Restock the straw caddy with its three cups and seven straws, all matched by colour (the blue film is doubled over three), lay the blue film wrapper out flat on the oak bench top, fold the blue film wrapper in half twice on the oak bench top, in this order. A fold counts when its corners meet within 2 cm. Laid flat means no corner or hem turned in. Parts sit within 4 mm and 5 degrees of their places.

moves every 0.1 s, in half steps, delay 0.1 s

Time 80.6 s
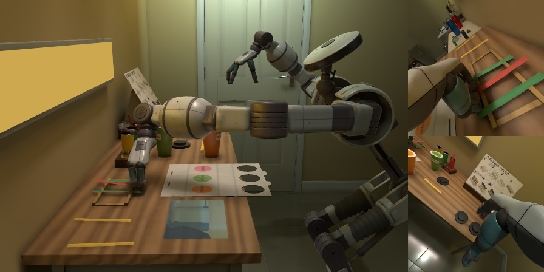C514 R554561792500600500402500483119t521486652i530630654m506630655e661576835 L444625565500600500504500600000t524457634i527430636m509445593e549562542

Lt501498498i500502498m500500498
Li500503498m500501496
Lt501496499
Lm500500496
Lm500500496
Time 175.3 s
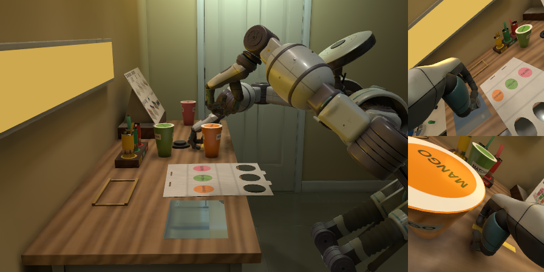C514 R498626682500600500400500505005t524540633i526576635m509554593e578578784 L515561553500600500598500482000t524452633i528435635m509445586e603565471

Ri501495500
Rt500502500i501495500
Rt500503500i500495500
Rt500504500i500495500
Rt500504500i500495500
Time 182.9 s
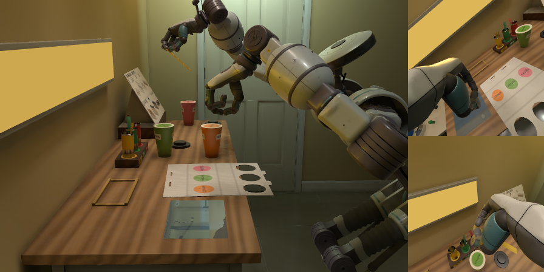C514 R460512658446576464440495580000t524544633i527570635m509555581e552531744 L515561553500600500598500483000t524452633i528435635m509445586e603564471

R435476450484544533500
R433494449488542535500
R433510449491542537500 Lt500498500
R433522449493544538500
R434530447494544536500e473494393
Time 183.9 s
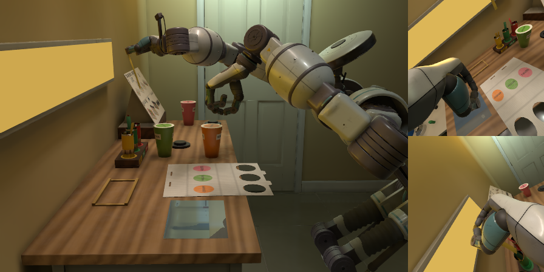C514 R424518634404522516516498599000t524544633i527570635m509555581e539525685 L515561552500600500598500483000t524452633i528435635m509445586e603564471

R478618486502518515500e487540445
R494614499500510507500e484538476
R500586504501506503500e493520489
R502552501e497510493
R501524498500502500500e499506494
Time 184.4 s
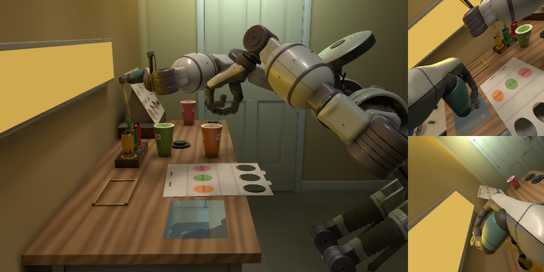C514 R421542633404514526526499597000t524544633i527570635m509555581e537532677 L515561553500600500598500482000t524452633i528435635m509445586e603564471

Re499504497
hold
hold
R497514493503500507500
R494530487506498513500e488534493
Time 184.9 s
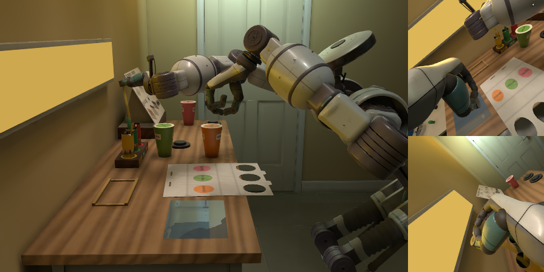C514 R421544632404512526527499596000t524544633i527570635m509555581e536534676 L515561553500600500598500482000t524452633i528435635m509445586e603564471

R491548485508498514500e480558494
R490556489508500514500e479570499
R494560494e482562498
R499558497502500504500
R501560498
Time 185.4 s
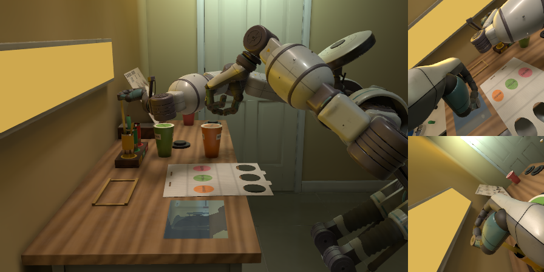C514 R419558630404502526526497596000t524544633i527570635m509555581e532548675 L515561553500600500598500482000t524452633i528435635m509445586e603564471

R501568498
R500574500e490548501
R499576502e491552504
R499562502e494540501
R500542500e497528498
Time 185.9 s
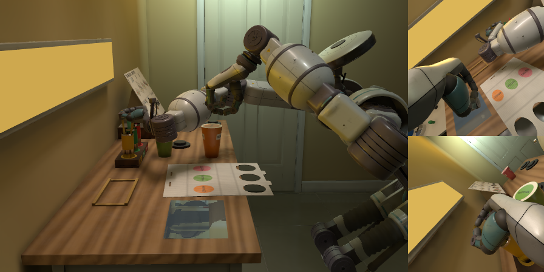C514 R419576630403501526526497597000t524544633i527570635m509555581e530560675 L515561553500600500598500482000t524452633i528435635m509445586e603565471

R503520499
hold
hold
hold
R496504500500500500500
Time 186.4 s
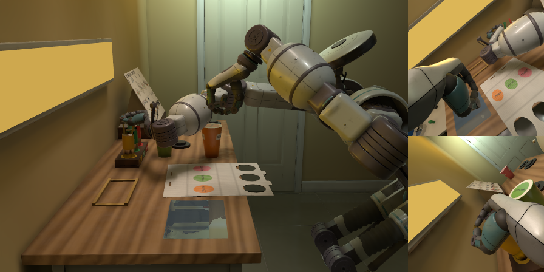C514 R420578630404502526526496596000t524544633i527570635m509555581e530561675 L516561553500600500598500482000t524452633i528435635m509445586e603564471

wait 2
L498500499
hold
R498502499500500500500
Li501501499
Lt501499499
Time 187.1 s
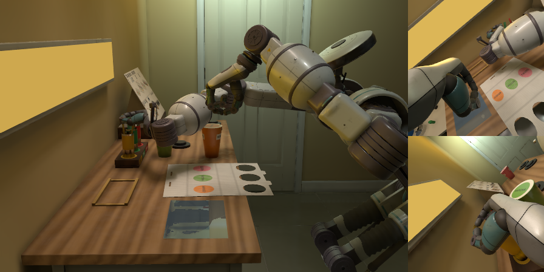C514 R420577630404503526526496596000t524544633i527569635m509555581e530561675 L515561553500600500598500482000t524452633i528435635m509445586e603564471

R500502500
hold
Rt500501499i500501500m500500502 Li500501500
Rt500495500i499507500m500499506
Rt500492500i499511501m500499510
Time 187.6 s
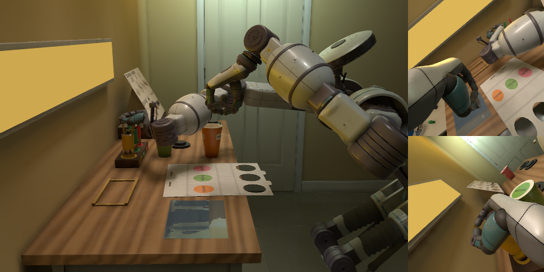C514 R420577630404503526526496596000t524544633i527571635m509555583e530561676 L515561553500600500598500482000t524452633i528435635m509445586e603564471

Rt500492500m500500509
Ri499505500m499501508
hold
hold
R500498500
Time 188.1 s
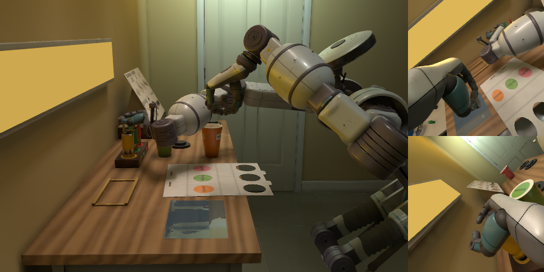C514 R419578630404503526526496596011t524536633i526581635m508555594e530561675 L515561553500600500598500483000t524452633i528435635m509445586e603564471

R500488500501500503500m500500501
R502472501501498503500
R513444513504492498500m500500499e504446538
R527422529508484491500e509416579 Lt500498499
R545436549513476487500e517412619 Li500502499
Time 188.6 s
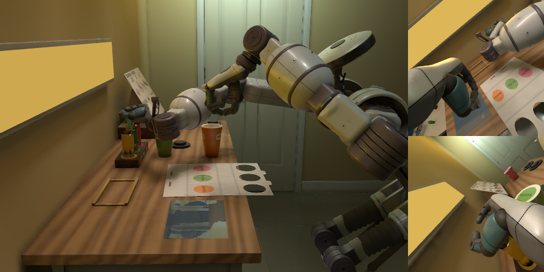C514 R422567632402504520520492598012t524535633i526581635m508555594e531550684 L515561552500600500598500482000t524452633i528435635m509445586e603565471

R558466562519468481500
R564488571522462476500
R567494573523460474500
R572494573526462474500
R574494575527462472500
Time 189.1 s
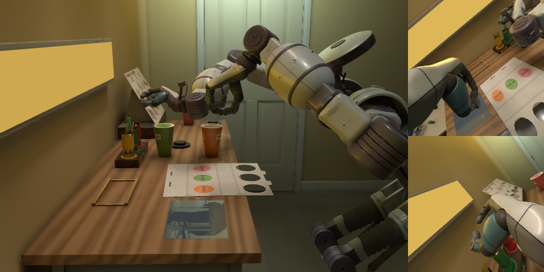C514 R440562649403523491484472595012t524536633i526581635m508555594e543531725 L515561553500600500598500482000t524452633i528435635m509445586e603565471

R574494575528462470500
R574494575526462469500 Lt500498500
R572494573526462469500e610474637
R569494571525462471500e614490631
R568494569527462472500e610526630 Li500501499
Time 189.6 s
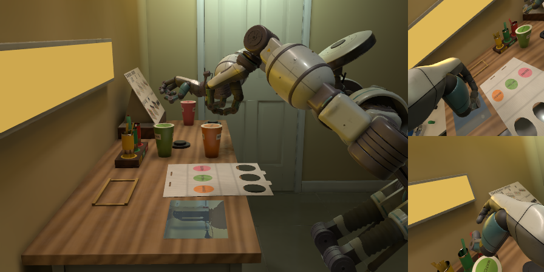C514 R460562667420552469446460574012t524536633i526581635m508555594e570523762 L515561553500600500598500482000t524451633i528435635m509445586e603565471

R570496570528462470500e603566629
R567496573526462469500e599582617
R567494573525462471500e595580597
R569492571527462472500e585578579
R570494570528462470500e574574563
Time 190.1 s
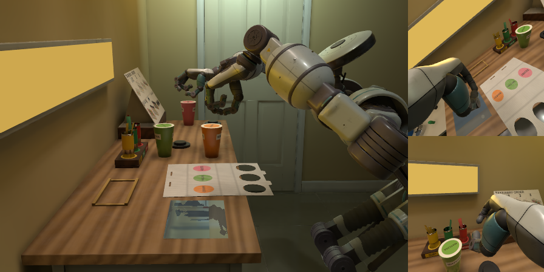C514 R480562685449578464416463540012t524536633i526581635m508555594e596542790 L515561553500600500598500482000t524451633i528434635m509445586e603564471

R570494570528462470500e561562545
R571496571528462470500e551554535
R574494575531464470500e536550525
R579496578534466472500e527542517
R578496575536470473500e525524513
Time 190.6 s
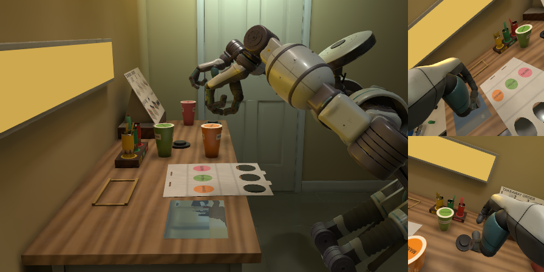C514 R502561705482596478402481502012t524536633i526581635m508555594e609557799 L515561553500600500598500482000t524451633i528434635m509445586e603565471

R576498571536474473500e519506507 Lt500499499
R557498552531480477500e503504502
R531498529524486484500e486502496
R511500512516492489500e481496493
hold
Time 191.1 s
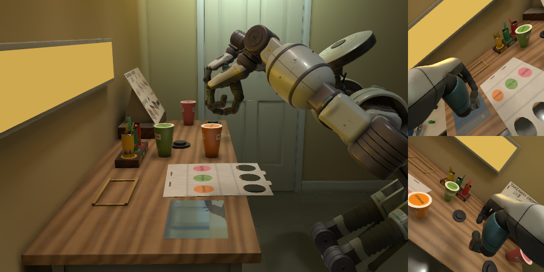C514 R516561717499600500401499483012t524536633i526581635m508555594e611558800 L515561553500600500598500483000t524451633i528435635m509445586e603565471

hold
hold
hold
Lt501501501i500499502
Lt501508510i496484515m500500501
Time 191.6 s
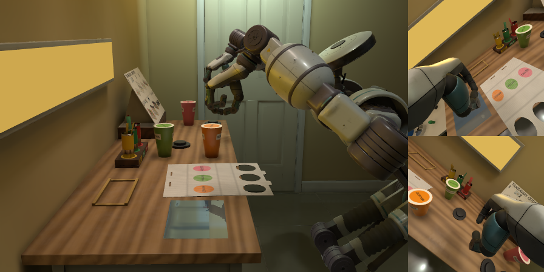C514 R516561717500600501401500483012t524536633i526581635m508555594e610558799 L515561553500600500598500482000t524452633i528434635m509445586e603565471

Lt499532521i494459521m500500503
Lt496552518i495447515m500500506
Lt497551508i498456503m500500506
Lt500530500i500478497
Lt501513498i500490497
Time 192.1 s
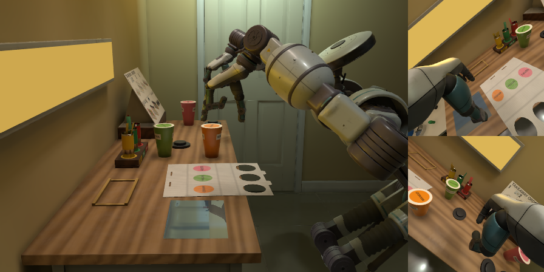C514 R516561717500600501401500483012t524536633i526581635m508555594e610558799 L515561553500600500598500482077t521508653i522375654m509445592e603565471

Lt500506499
hold
hold
Rt500497504i499504505
Rt500485514i496518516
Rt500469520i496536519
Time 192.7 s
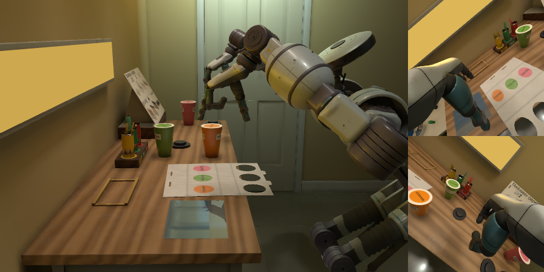C514 R516561717500600501401500483019t524531639i524587642m508555594e610558799 L515561553500600500598500482085t522514652i522371653m509445593e603565471

Rt500462515i497541511
Rt499470506i500526502
Rt498481499i501513498
Rt497490498i500504499
Ri500503499
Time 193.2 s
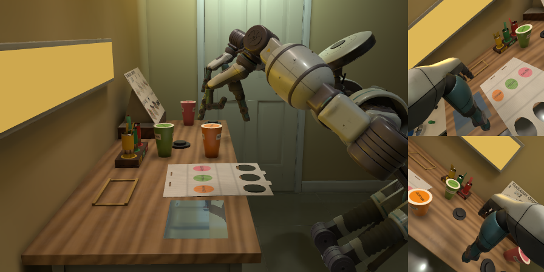C514 R516561717500600501401500483083t522489653i522629653m508555594e610558799 L515561553500600500598500482085t522514652i522371653m509445593e603565471

Rt499497499
R500498500 L500498500
R500490500e491506499 L502490501e493502503
R502476501e485506498 L502476501499500502500e486502508
R502464501e482498496 L502464501e482494510
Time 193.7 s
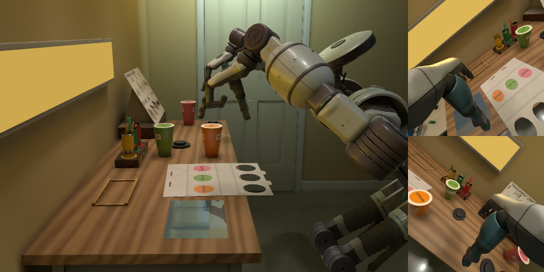C514 R516558717500600501401500483084t521486652i522627654m508555594e608558799 L515558553499600500598501483085t522514652i522371653m509445593e601565471

R502454501500500500500e481486493 L502454501e478486512
R501446498e478482491 L501446498e474482515
R501456498e484482492 L500458500e481484512
R498460499e488478493 L499462502e486480510
R498456499e490474494 L499456502e489472510
